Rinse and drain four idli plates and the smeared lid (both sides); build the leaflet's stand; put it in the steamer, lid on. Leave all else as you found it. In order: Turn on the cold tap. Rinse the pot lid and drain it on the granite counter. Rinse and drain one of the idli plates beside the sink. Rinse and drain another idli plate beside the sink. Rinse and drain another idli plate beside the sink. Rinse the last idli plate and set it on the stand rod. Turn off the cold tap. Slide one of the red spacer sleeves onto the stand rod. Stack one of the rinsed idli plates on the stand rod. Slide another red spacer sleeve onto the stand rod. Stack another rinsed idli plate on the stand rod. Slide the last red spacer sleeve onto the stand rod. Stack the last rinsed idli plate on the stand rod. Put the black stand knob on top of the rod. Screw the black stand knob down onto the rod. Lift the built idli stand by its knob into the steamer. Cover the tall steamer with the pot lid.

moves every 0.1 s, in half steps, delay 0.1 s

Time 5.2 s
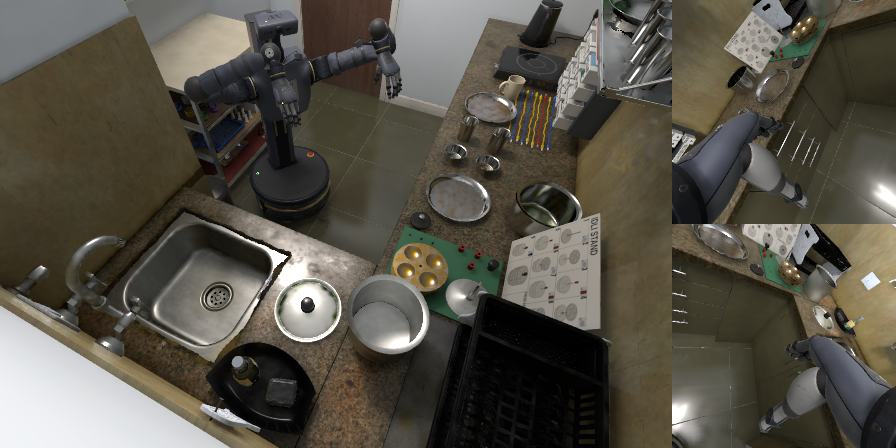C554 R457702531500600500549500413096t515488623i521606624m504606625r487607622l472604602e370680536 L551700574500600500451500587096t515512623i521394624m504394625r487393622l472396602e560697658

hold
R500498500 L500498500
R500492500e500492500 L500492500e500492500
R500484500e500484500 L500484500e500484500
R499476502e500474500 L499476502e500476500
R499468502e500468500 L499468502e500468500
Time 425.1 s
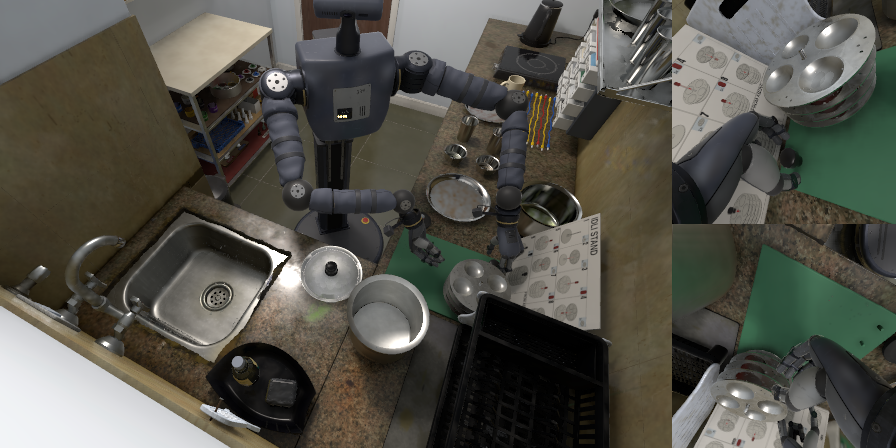C554 R583725380576520438484598513018t515530624i521564626m504563625r487564622l472566609e475683410 L634740389500600500482500598051t515487625i524420625m506420626r490460566l478461559e642658485

L500526500
L500516500
hold
hold
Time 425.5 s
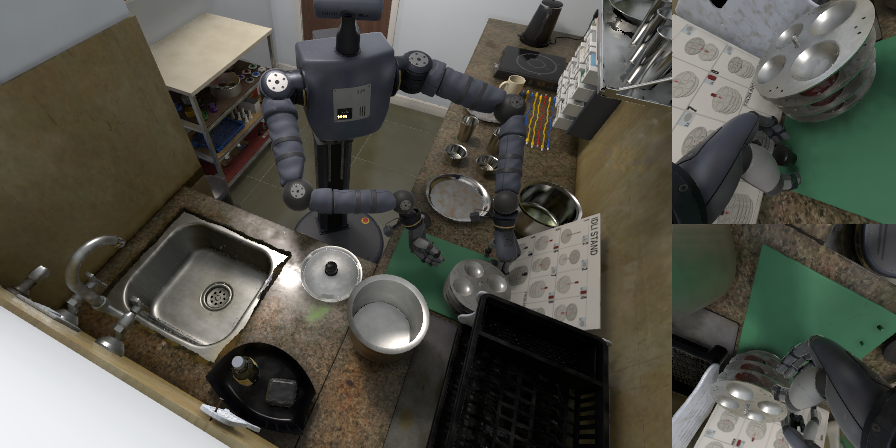C554 R583725380576520438484598513018t515530624i521564626m504563625r487564622l472566609e475683410 L634744389500600500482500598051t515487625i524420625m506420626r490460566l478461559e641660484

hold
Lt500493500i500505501m500505500
hold
Lt500493500i500505500m500505500
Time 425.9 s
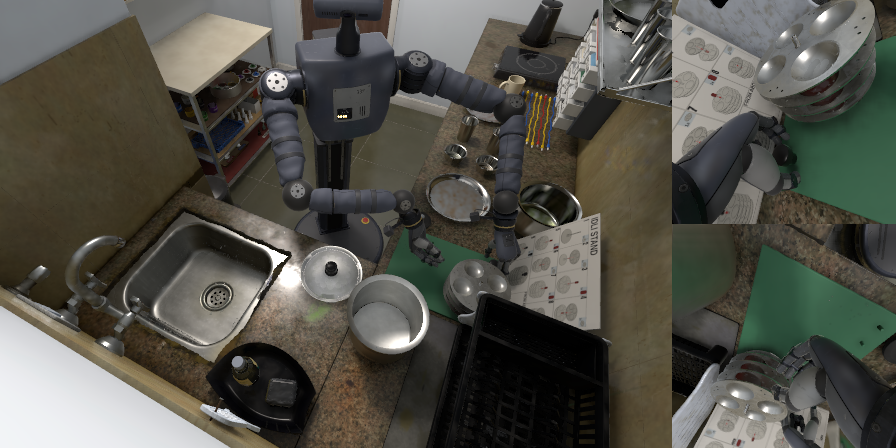C554 R583725380576520438484598513018t515530624i521564626m504563625r487564622l472566609e475683410 L634743389500600500482500598043t515482625i524424626m506424626r490460566l478461559e641660484

Lt500495500i499506500m500505500
Lt500496500i500507500m500505500
Lt500496500i500506500m500506500
Lt500495500i500507500m500506500
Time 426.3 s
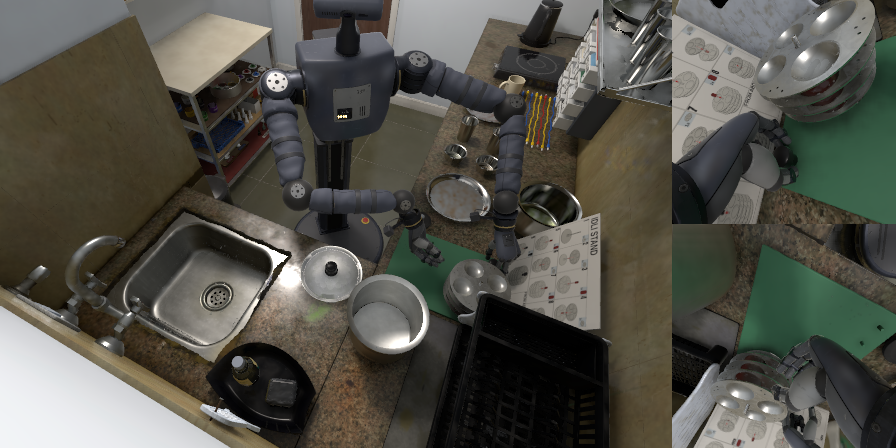C554 R583725380576520438484598513018t515530624i521564626m504563625r487564622l472566609e475683410 L634743389500600500482500598032t515477625i524431626m506429626r490460566l478461559e641660484

Lt500495500i500507500m500506500
Lt500499500i500506500m500501500
Li500507499m500500499
Lt500500499i500507499
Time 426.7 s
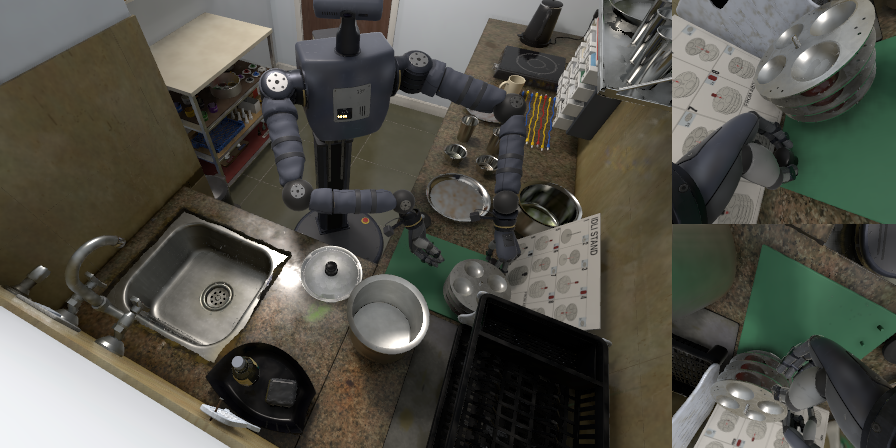C554 R583725380576520438484598513018t515530624i521564626m504563625r487564622l472566609e475683410 L634743389500600500482500598027t515476625i524438626m506431626r490460566l478461559e641660484

Lt500496499i500501499m500502499
Lt502478494i498507497m500510497r500500499l501500499
Lt504463487i497513495m500517494r500500497l501500497
Lt505460482i496518492m499520491
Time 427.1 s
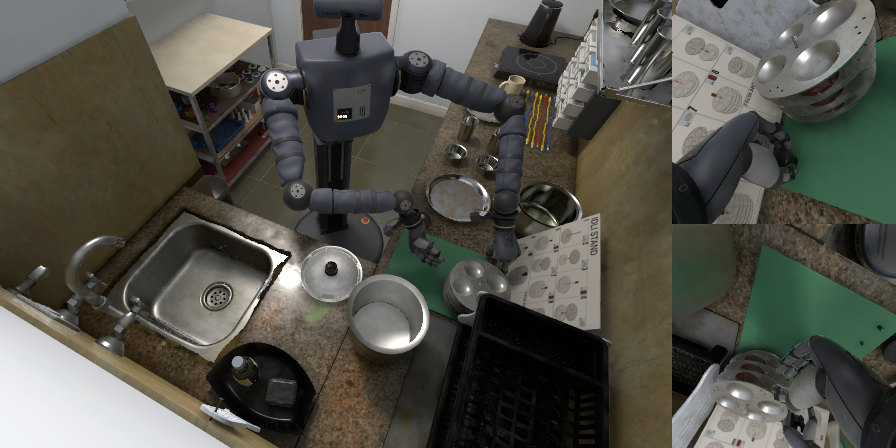C554 R583725380576520438484598513018t515530624i521564626m504563625r487564622l472566609e475683410 L634743389500600500482500598021t515472624i524440625m506432625r490460565l479460558e641660484

Lt504462483r500500497
Li497519492m499522490r500500497l500500498
Ll500500498
Lr500500497l500500498
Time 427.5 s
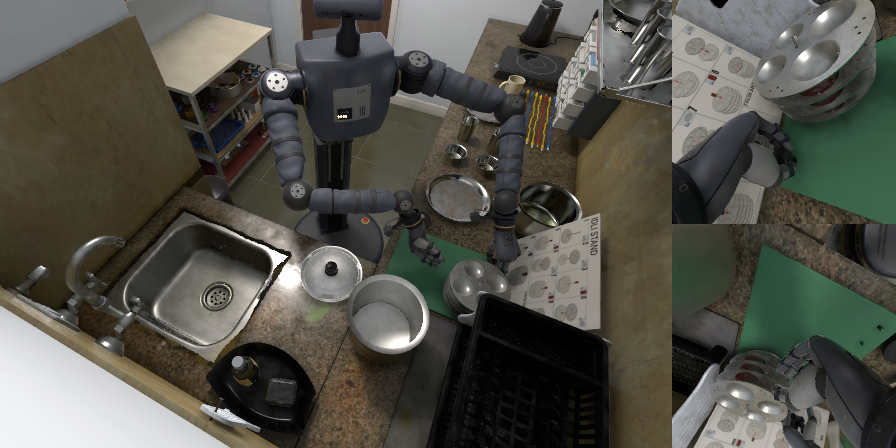C554 R583725380576520438484598513018t515530624i521564626m504563625r487564622l472566609e475683410 L634743389500600500482500598019t516471624i524442625m506432625r491460561l479460555e641660484

Li497516493r500500497l500499498
hold
Lm499523490r500499498l500499498
L500490500
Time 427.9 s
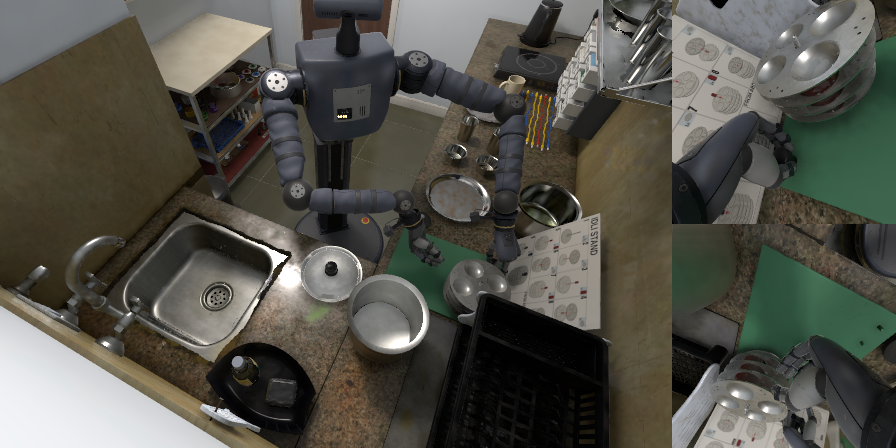C554 R583725380576520438484598513018t515530624i521564626m504563625r487564622l472566609e475683410 L634743389500600500482500598018t516471624i525444624m506431625r491460558l479459553e641660484

L500474500
L500458498500498500500t502471488i497509496m501520491r499499499l500499498
L500450498500492502500
L500444494504482504500r499499499
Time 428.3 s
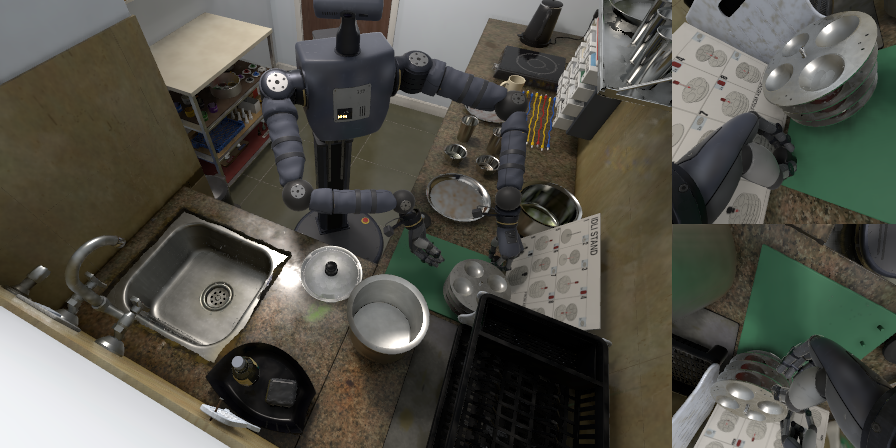C554 R583725380576520438484598513018t515530624i521564626m504563625r487564622l472566609e475683410 L634736389500600500479500598018t515470624i525444624m505431626r490459557l478458551e642657486

L499440490506472506500i497510496r500499499e499476488
L497438484506468506500e497472482
L495438482508466503500
L488440479508464501500
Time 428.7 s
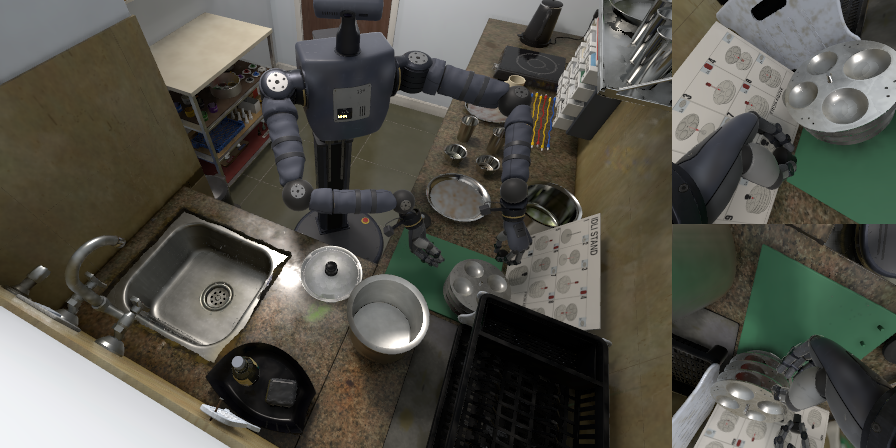C554 R583725381576520438484598513018t515530624i521564626m504563625r487564622l472566609e475684410 L634723386495600505458494591018t515470624i524444624m505431626r490458556l478458551e642652483

L482442473506464502500
L476446468504464500500t502469487i497511496m500522490r500499500
L469448462504464500500
L461454457502464498500
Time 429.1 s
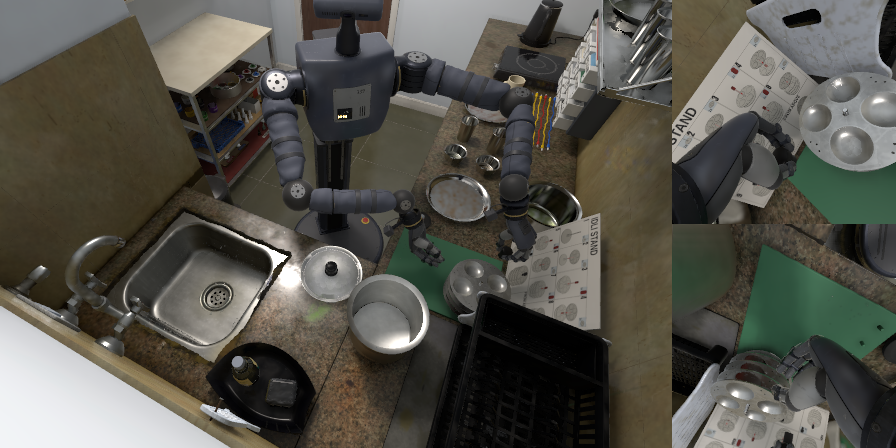C554 R583725381576520438484598513018t515530624i521564626m504563625r487564622l472566609e475684410 L629711380493600507435491576018t515470624i524444624m505431626r490457556l478458551e638648473

L455460453502464496500t503469487e457480427
L450468451500464494500e449482427
L448476450498464494500e440486424
L450488451498464494500
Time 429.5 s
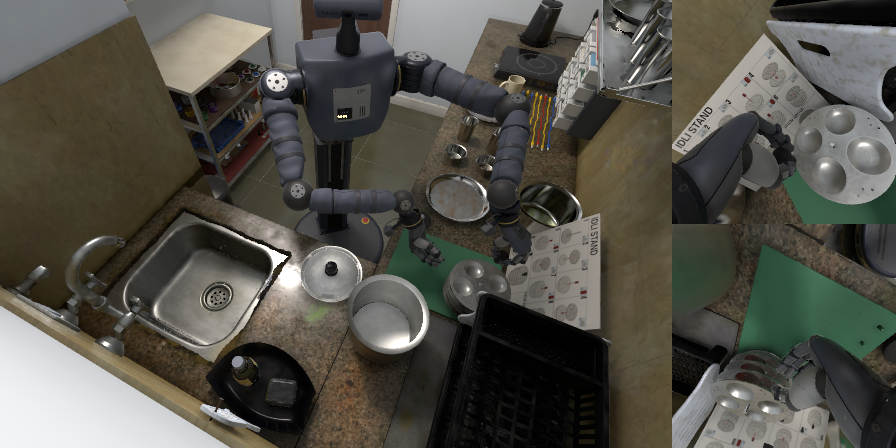C554 R583725381576520438484598513018t515530624i521564626m504563625r487564622l472566609e475684410 L619704369495600505417493556018t515470624i524444624m505431626r490457556l478458551e627645458

L455496455497466492500
L461508465497466492500
L468516474496466494500
L479522483496472494500
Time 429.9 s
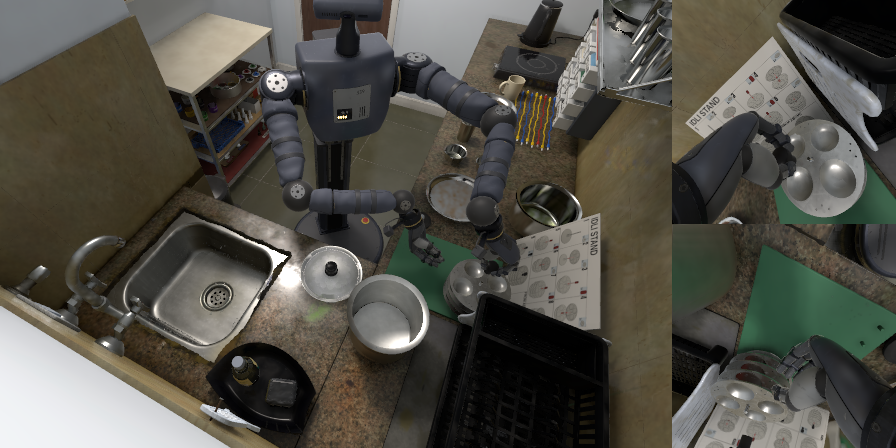C554 R583725380576520438484598513018t515530624i521564626m504563625r487564622l472566609e475684410 L610705361499600502405498533018t515470624i524444624m505431626r490457556l478458551e613646445

L489528493496484496500
L496524498498494498500m501523489
L500510500500498500500
hold
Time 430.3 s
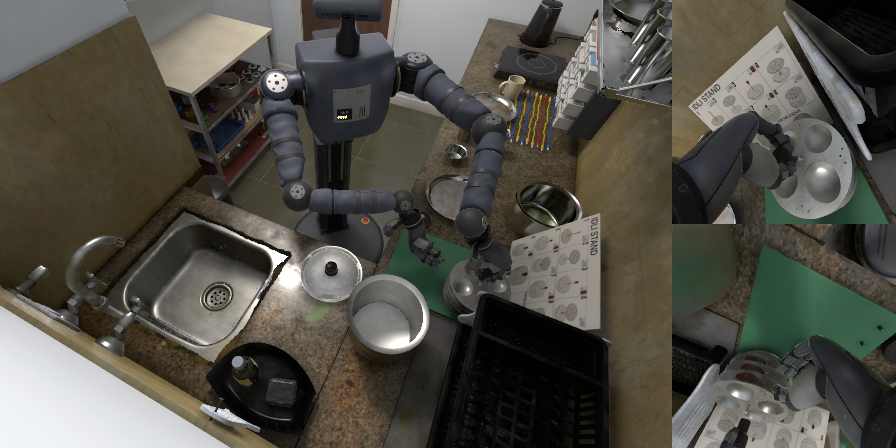C554 R583725380576520438484598513018t515530624i521564626m504563625r487564622l472566609e475684410 L609710360500600500403500525018t514470624i524444624m506431626r490457556l478458551e610649443

hold
hold
L502504496t505468486m498524488
L503508490t506467486i497511495m498525488
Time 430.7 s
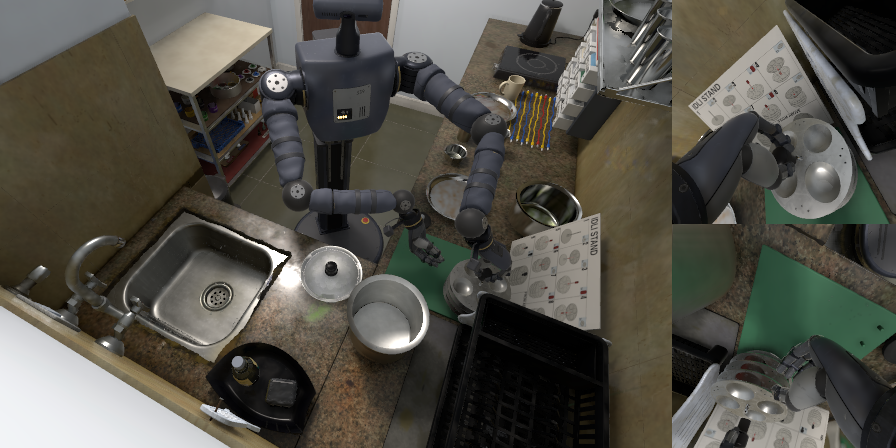C554 R583725380576520438484598513018t515530624i521564626m504563625r487564622l472566609e475684410 L609710360500600500403500525018t513470624i524445624m506430626r490457556l478458551e609649442

L503510490t506466485
L501508492m501525488
L500508496
L500510498
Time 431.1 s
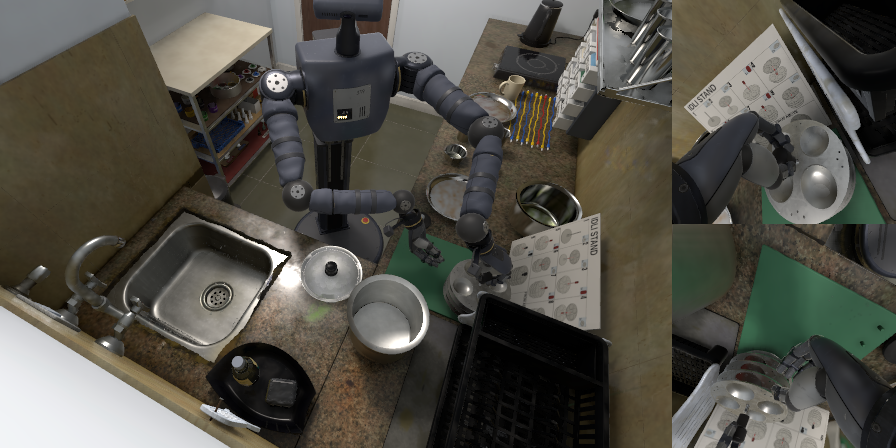C554 R583725380576520438484598513018t515530624i521564626m504563625r487564622l472566609e475684410 L610712358500600500403500525018t514470624i524444624m505431625r490457556l478458551e607651441

L500512500
L500514500
L500514500t505464484i497512495m499526487
L500514500
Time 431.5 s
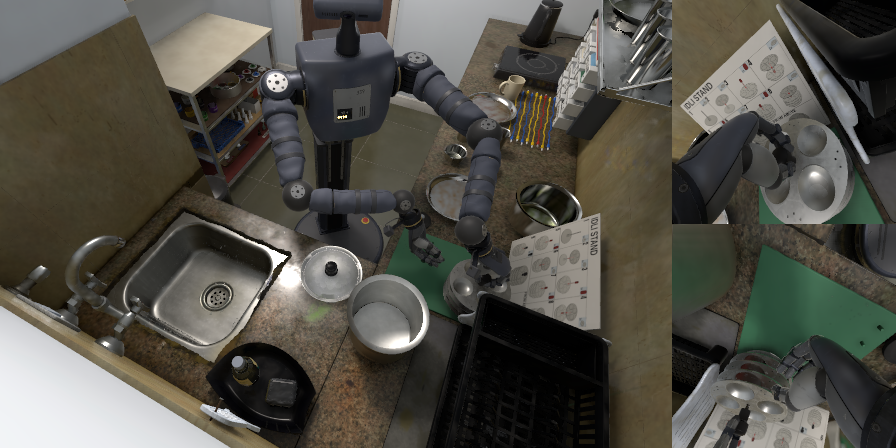C554 R583725380576520438484598513018t515530624i521564626m504563625r487564622l472566609e475684410 L610715358500600500403500525017t514470624i524444624m504431625r490457556l478458551e607653441

Lt506463482i497513494m500527486
L498502502
Lt504460480i497515493m501528486
Lm493523488
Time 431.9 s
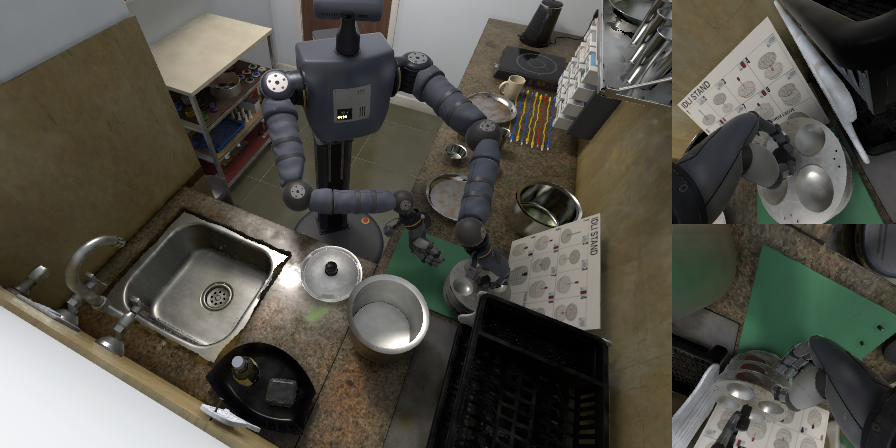C554 R583725380576520438484598513018t515530624i521564626m504563625r487564622l472566609e475684410 L610716358500600500403500525016t515470624i523445624m512434624r490457556l478458551e607653441

Lt503467486i498513495m493521491
Lt502488497i500504499m497507498
Lt501501500i501499500m501499500
Lt501503500i501494501m503499500
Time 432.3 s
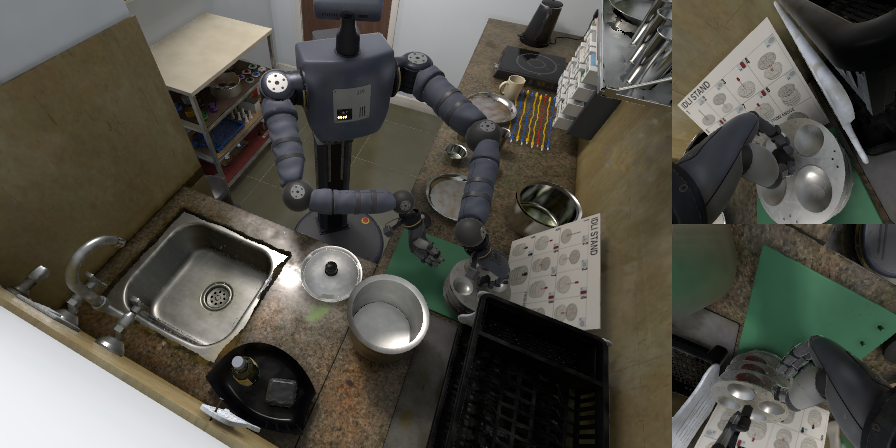C554 R583725380576520438484598513018t515530624i521564626m504563625r487564622l472566609e475684410 L610716358500600500403500525016t515470624i522446624m510432624r490457556l478458551e607653441

Lt500504500i501494501m502498500
Lt500505500i500494501m501497500
Lt500511500i501481501m499488500r500501502l500502504
Lt500509500m497490500r500502506l500501503
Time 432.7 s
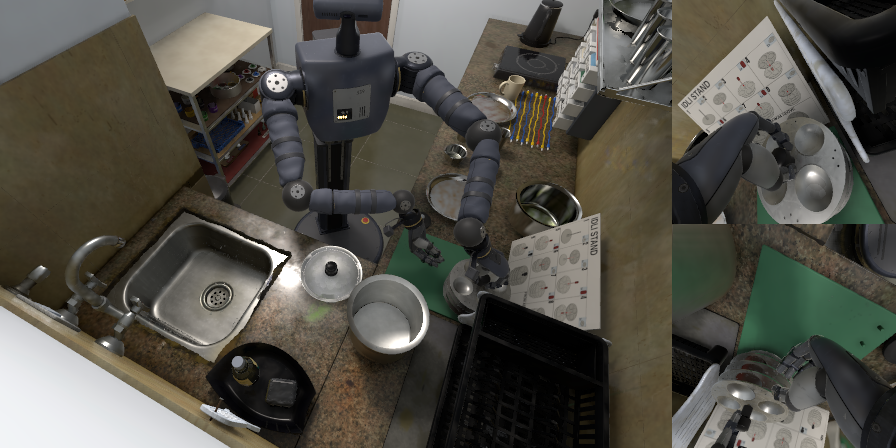C554 R583725380576520438484598513018t515530624i521564626m504563625r487564622l472566609e475684410 L610716358500600500403500525029t515476624i523437625m512427625r490458557l478459551e607653441

Lm496495500r500501504l501502506
Li500496500m496503500r500501503l501501503
Lm497503501r500500502l500500502
Ll500500502
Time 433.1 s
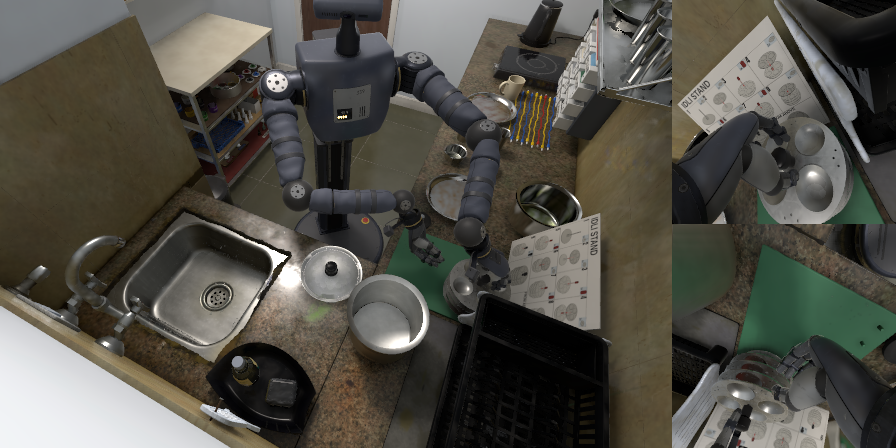C554 R583725380576520438484598513018t515530624i521564626m504563625r487564622l472566609e475684410 L610716358500600500403500525043t514483624i524424625m507424625r490459562l479461556e607653441

Lr500500502
Lr500500502
Lr500500502l500500502
Lr500500502
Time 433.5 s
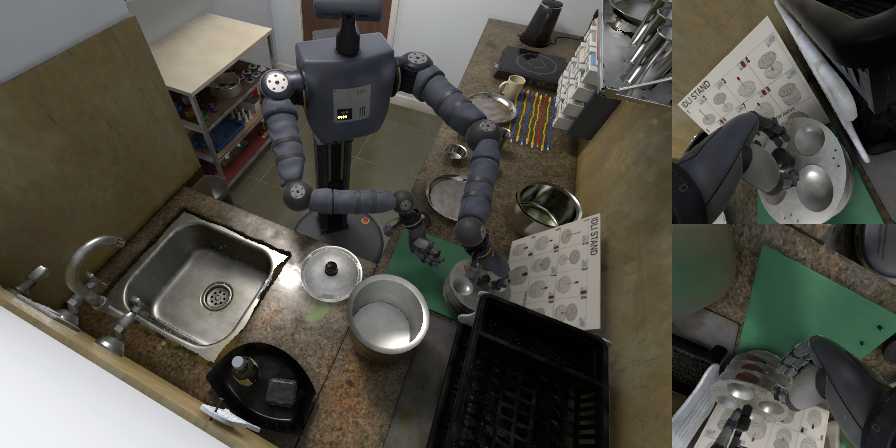C554 R583725380576520438484598513018t515530624i521564626m504563625r487564622l472566609e475684410 L610716358500600500403500525044t514483624i524424625m507424626r490459564l478461558e607653441

L501496510
L503492518r500501501e521484515
L503492514e515488509
L500496506
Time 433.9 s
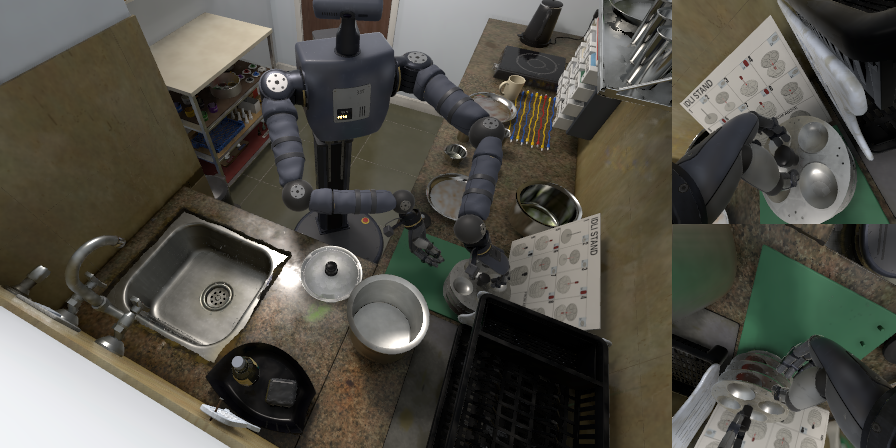C554 R583725380576520438484598513018t515530624i521564626m504563625r487564622l472566609e475683410 L610715360500600500403500525044t514483624i524424625m507424626r490460566l478461559e610651443

hold
hold
Lt501496501i500503501m500505500
Li500504501
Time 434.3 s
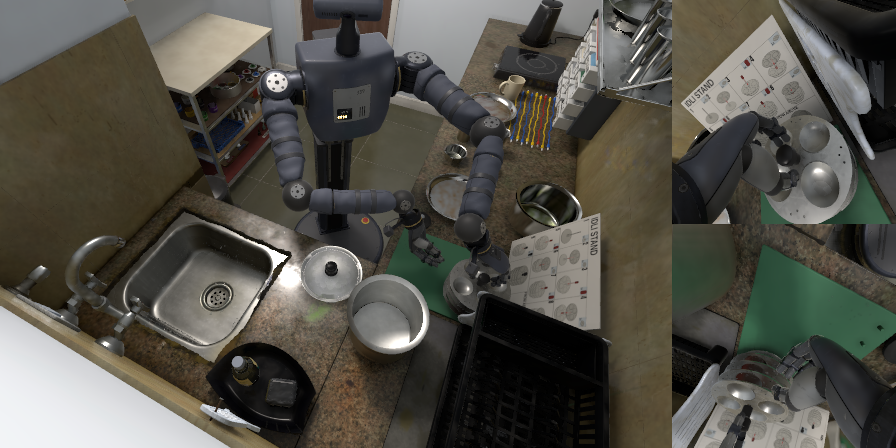C554 R583725380576520438484598513018t515530624i521564626m504563625r487564622l472566609e475684410 L610715360500600500403500525042t515482624i524425625m507425626r490460566l478461559e610651443

Lt500496500i500505500m500506500
Lt500495500i500507500m500506500
Lt500495500i500507500m500506500
Li500506500m500500499
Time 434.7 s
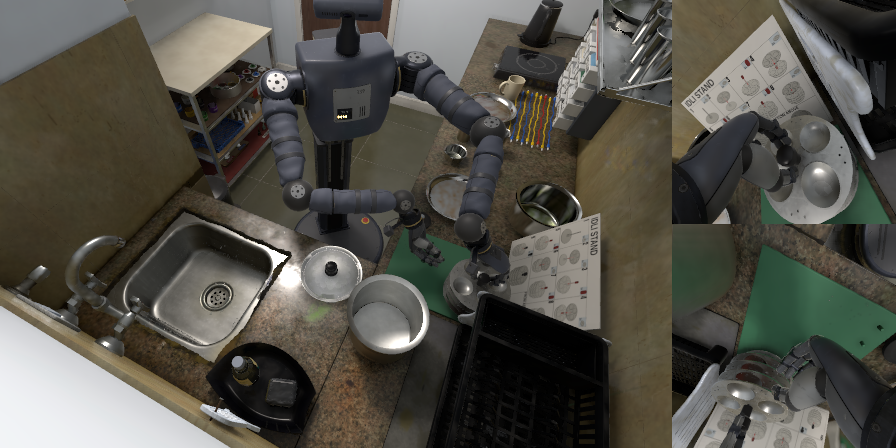C554 R583725380576520438484598513018t515530624i521564626m504563625r487564622l472566609e475684410 L610715360500600500403500525030t515476624i524432626m507430626r490460566l478461559e610651443

Lt500496500i500501499
Lt500493498i499506498m499506498
Lt502477493i498514496m499514496r500499498l501500498
Lt503469488i497520494m499519494r500500497
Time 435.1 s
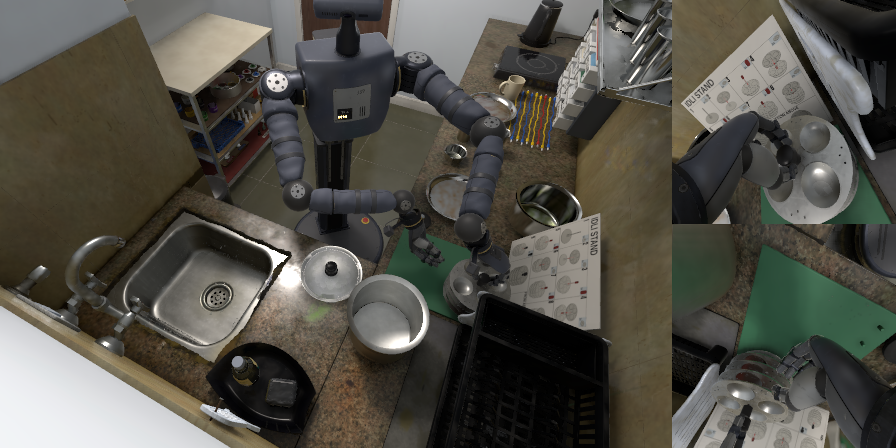C554 R583725380576520438484598513018t515530624i521564626m504563625r487564622l472566609e475684410 L610715360500600500403500525026t515473624i524434625m506431625r490460565l478461559e610651443

Lt504466486i497521493m499520492l501500497
Lt504462483i497522492m499521491r500500497
Lt505459480i497523491m499523490r500500497l501500498
Ll500500498
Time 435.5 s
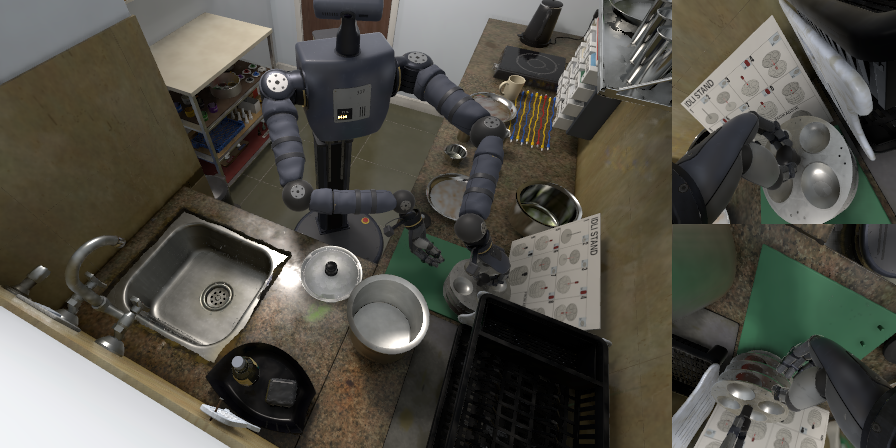C554 R583725380576520438484598513018t515530624i521564626m504563625r487564622l472566609e475684410 L610715360500600500403500525023t515472624i525436625m505432625r490460561l479461556e610651443

Lr500500497l500500498
L500502502m501523489l500500498
L500502502500506500500
L500502502500540500500r499499498l500499498
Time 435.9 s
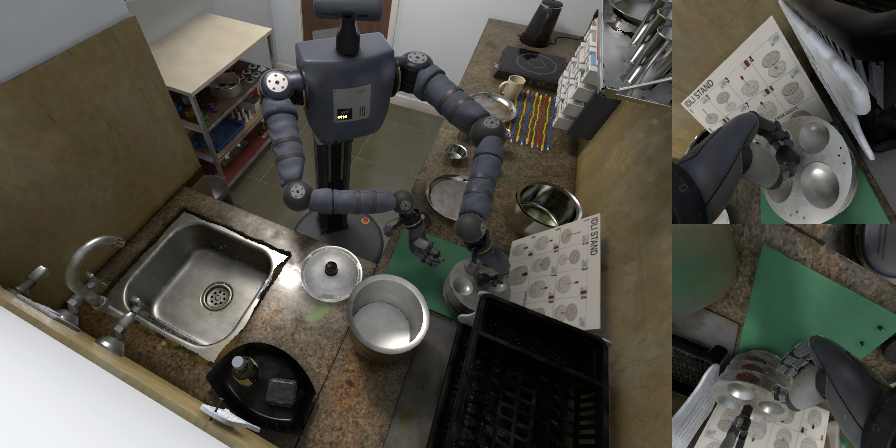C554 R583725380576520438484598513018t515530624i521564626m504563625r487564622l472566609e475684410 L610715360501600500404500527022t516471624i525436625m504432625r491460559l479460554e610651443

L500502502500576502500
L500502502500596502500e572490559
L500502502500600500500t503460480r500499499l500499499
L500502502500600500500
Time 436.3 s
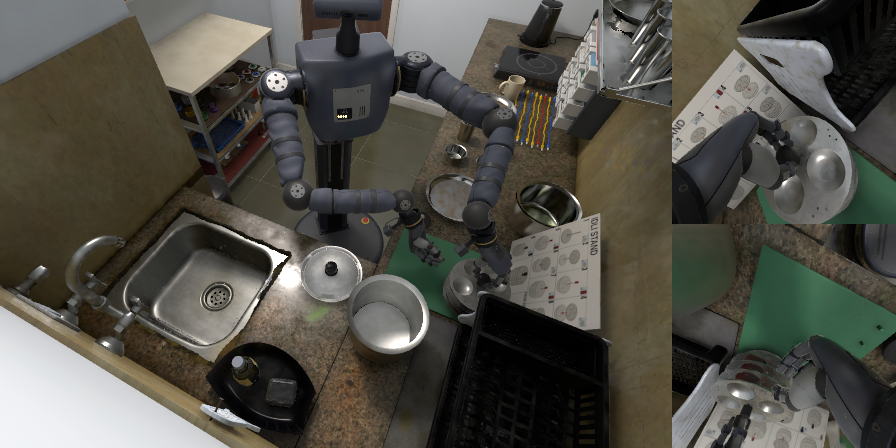C554 R583725381576520438484598513018t515530624i521564626m504563625r487564622l472566609e475683410 L610715360500600500438500578022t517472624i525437625m503433625r490459557l478459552e623650454

L502502502500596500500e541498545
L502502500498586500500i495522491r500499499l500499499
L504502500498576500500
L504502500500572502500
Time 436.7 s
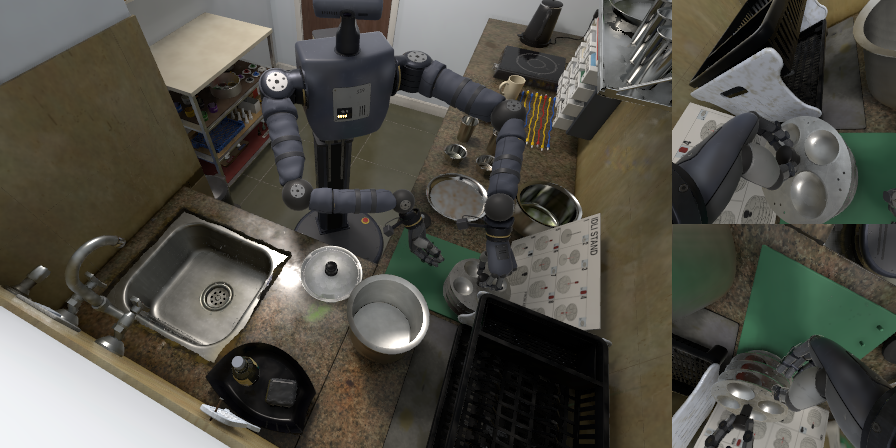C554 R583725381576520438484598513018t515530624i521564626m504563625r487564622l472566609e475683410 L610715361500600500496500600022t516472624i525437625m503433625r490458556l478458551e630651461

L504502498500570500500
L504502498498568500500
L504502498498570500500
L504502496500574500500e461538465
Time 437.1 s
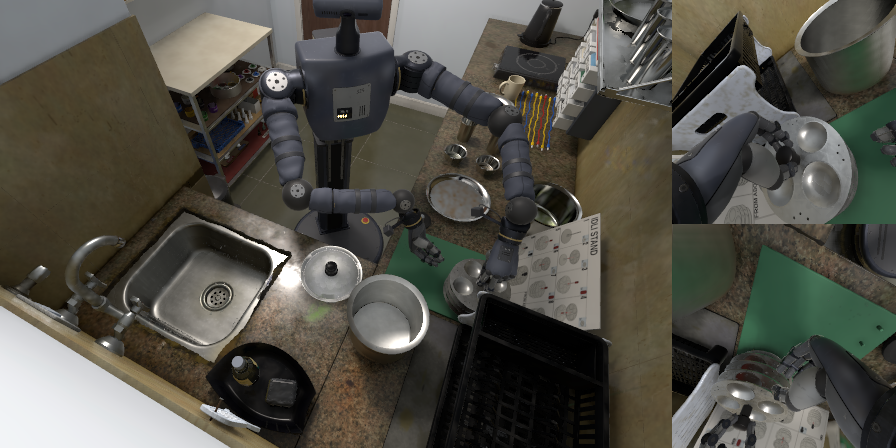C554 R583725381576520438484598513018t515530624i521564626m504563625r487564622l472566609e475683410 L610715361500600500545500589022t516472624i524437625m503433625r490458556l478458551e628657460

L504502496500578500500t501459479r500499500
L502502498500560502500
L500502498500530500500
hold
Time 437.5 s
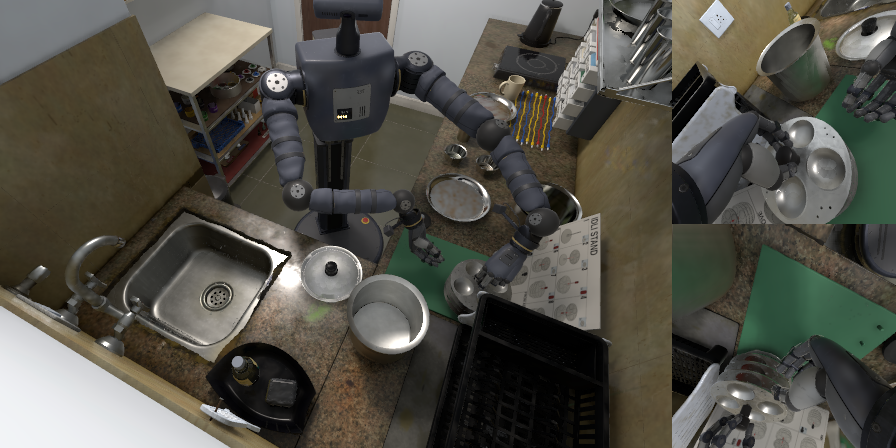C554 R583725381576520438484598513018t515530624i521564626m504563625r487564622l472566609e475684410 L611715361500600500577500564022t515472624i524437625m503433625r490457556l478458551e619660451

hold
hold
L498500496t501462483i496519492
L498498494500494500500t500482494i498509497m501510496
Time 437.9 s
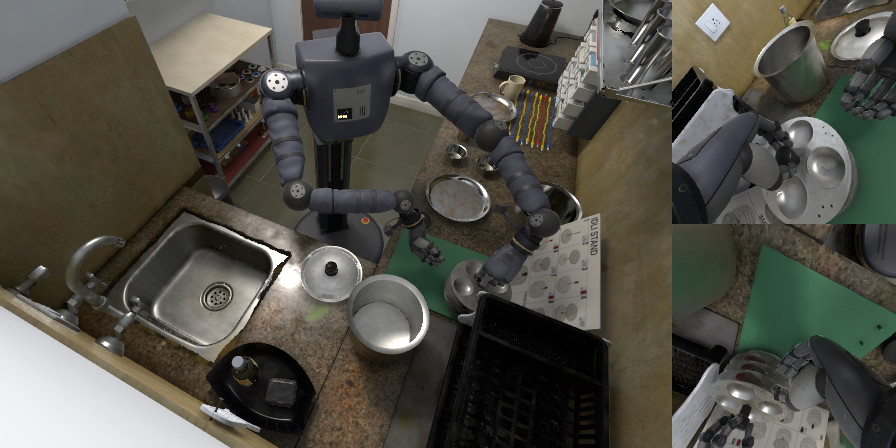C554 R583725381576520438484598513018t515530624i521564626m504563625r487564622l472566609e475684410 L611715361500600500577499564022t515473624i524437625m503433625r490457556l478458551e618660450

L497498492500468500500t500501500i501500500m500499500
L500500496500438500500t501501500i501498500m500498500
L500498502498426500500t501502500i500496500m500497500
L500498502498426500500t501502500i500496500m499497500
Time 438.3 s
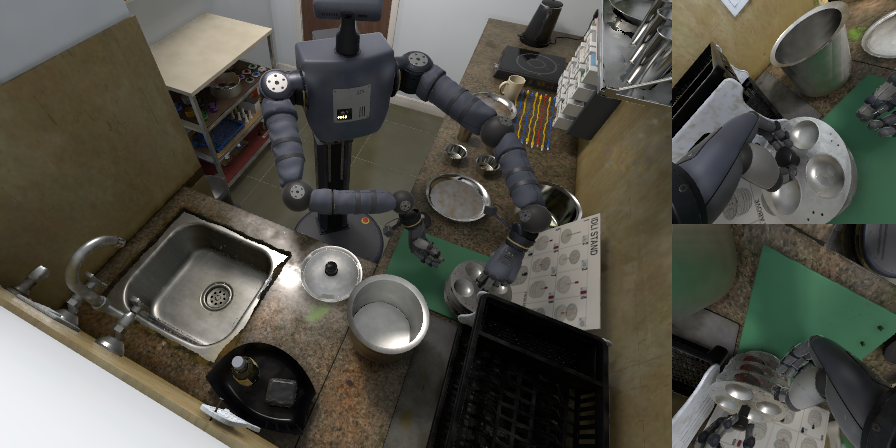C554 R582725380576520438484598513018t515530624i521564626m504563625r487564622l472566609e475684410 L610715360501600500549499587028t514475624i525435625m503430625r490457556l478458551e626659458

L500500500498428500500t501509500i500489500m500491500r500501502l500501501e526466526
L500502500500428502500t500507500i499488500m501490500r500501504l501502505e515474515
L498500500500428502500i499491500m503493500l501503505e502504502
L498500500500426500500i499498500m503501500r500502506l501502505e492530497
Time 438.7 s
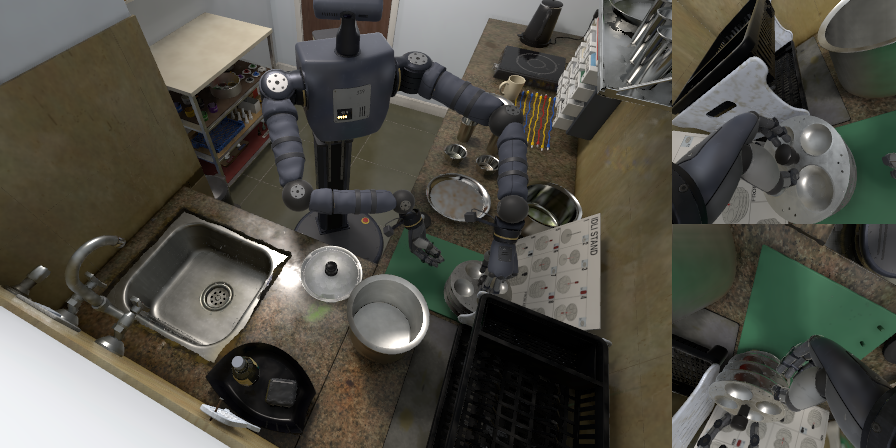C554 R583725380576520438484598513018t515530624i521564626m504563625r487564622l472566609e475684410 L610715360500600500499500600046t515482624i524423625m504420625r490458559l478460555e630656462

L500498498500418500500m502504500r500501505l500500503e481532485
L502500498500406500500i500502500r500501505l500500503
L500500498500400500500r500500502
L498500498500400500500r500500502
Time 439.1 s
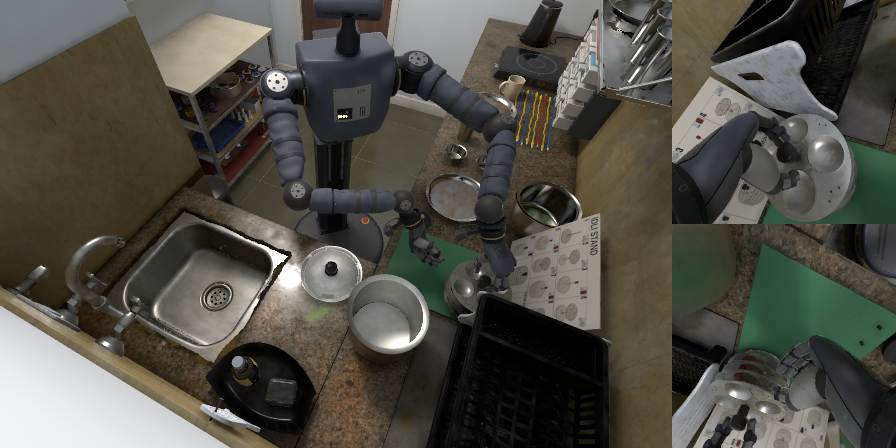C554 R583725381576520438484598513018t515530624i521564626m504563625r487564622l472566609e475684410 L610715360499600500438500579044t515483624i524424625m506424625r490460565l478461559e624661456

L500500500502400500500l501500501e431500437
L500500502502402498500
L498498502502434498500
hold
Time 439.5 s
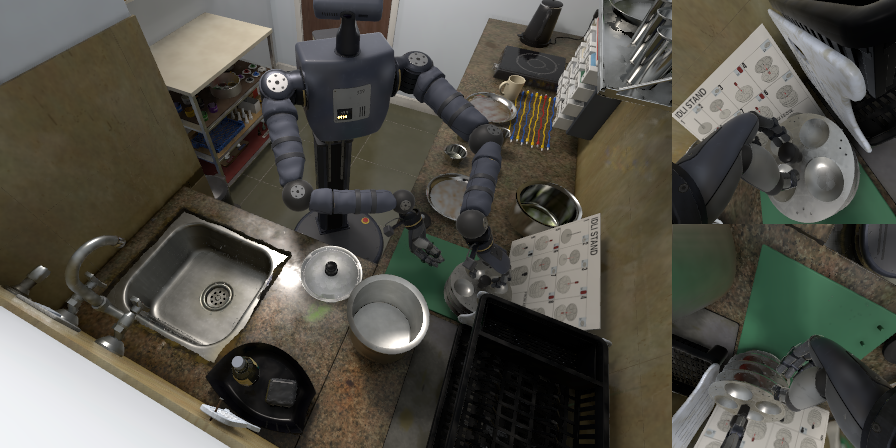C554 R582725380576520438484598513018t515530624i521564626m504563625r487564622l472566609e475684410 L610715360500600500404500527044t515483624i524424625m506424625r490459566l479461559e610661445

hold
hold
hold
hold
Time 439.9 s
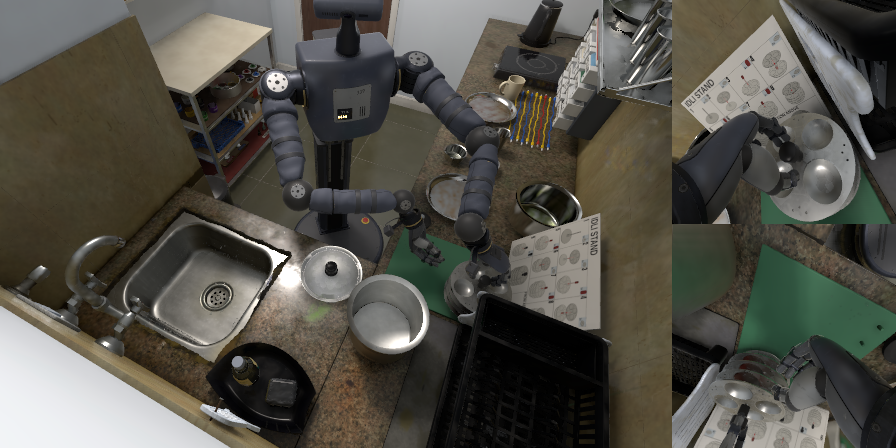C554 R583725381576520438484598513018t515530624i521564626m504563625r487564622l472566609e475684410 L610715360500600500403500525044t515483624i524424625m506424625r490459566l479461559e610661444

hold
L498502500
L500502500
hold
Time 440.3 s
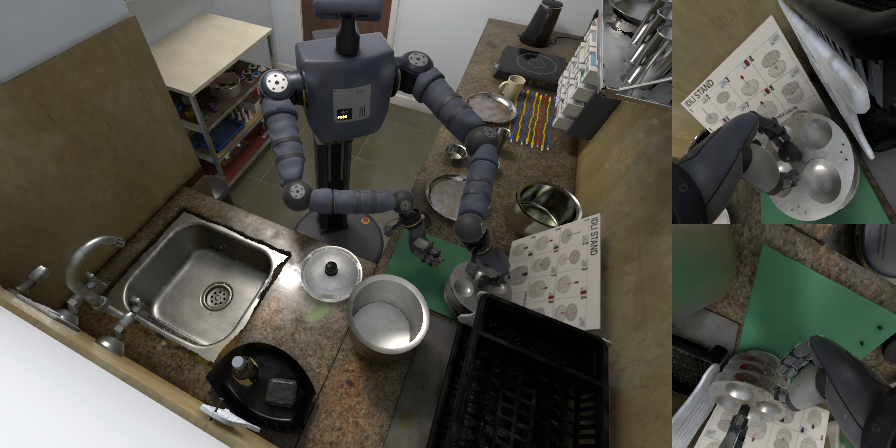C554 R583725380576520438484598513018t515530624i521564626m504563625r487564622l472566609e475684410 L610715360500600500403500525044t515483624i524424625m506424625r490459566l479461559e609661444

hold
hold
L502498498t500496500i500505500m500505500
L504500496
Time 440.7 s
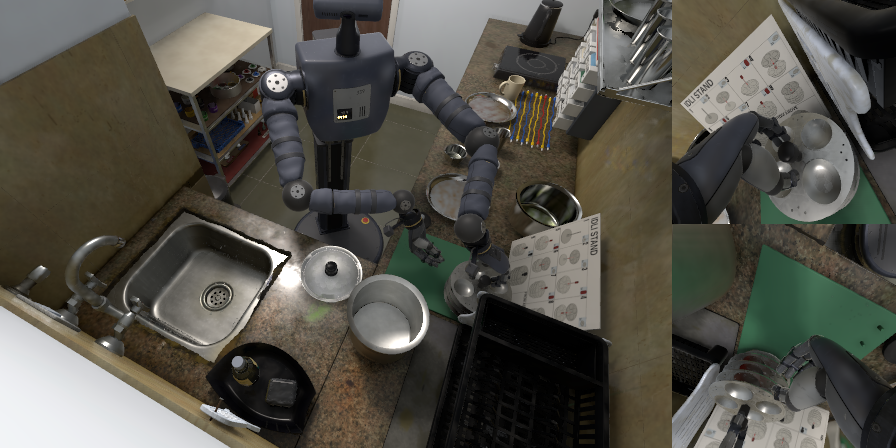C554 R583725380576520438484598513018t515530624i521564626m504563625r487564622l472566609e475684410 L610715360500600500403500525042t515482624i524425625m506425625r490459566l479461559e609661444

Lt500496500i500505500m500505500
L500500498t500496500i500505500m500505500
Lm500505500
Lt500497500i500499500m500505500
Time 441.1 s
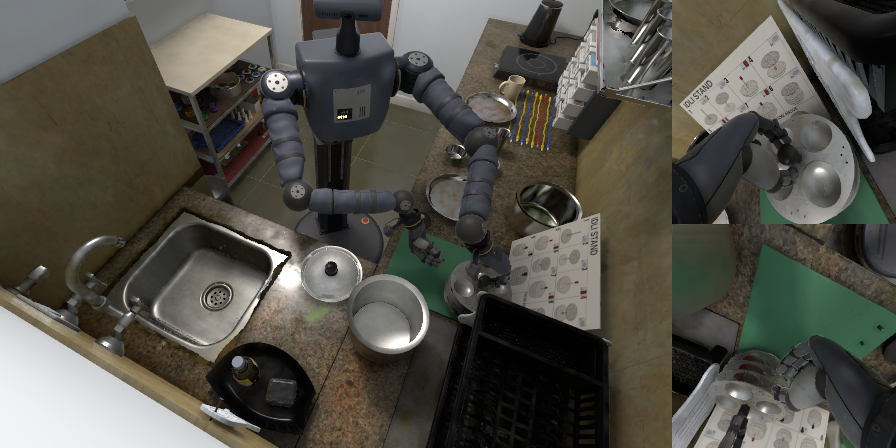C554 R583725380576520438484598513018t515530624i521564626m504563625r487564622l472566609e475684410 L611715359500600500403500525031t515477624i524431625m506431626r490459566l479461559e609661444

L498500500t500497501m500500499
L498502500500506500500t500497501
L498502500500540500500t500496500m500499499
L500502502500578500500t500494500e570496553
